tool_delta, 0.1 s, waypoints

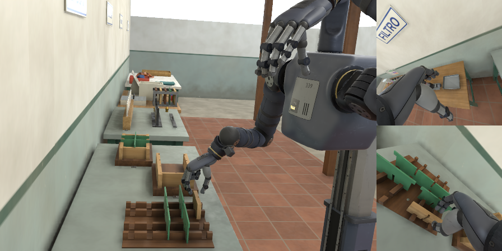R 60 515 1302, -1 100 1, -99 -1 -11, 28, tips 15 25 124, 23 68 126, 6 68 125, -10 40 66, -21 39 60. L 184 44 741, 0 100 0, 83 0 55, 96, tips 15 12 123, 21 -106 124, 4 -106 125, -13 -107 122, -28 -104 102. Camera 1436, 1 21 98, 100 -6 0

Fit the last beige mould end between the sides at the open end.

R501499522500500500489t500505500i500492500m500494500r500500499l500500500 L501499500500500501500
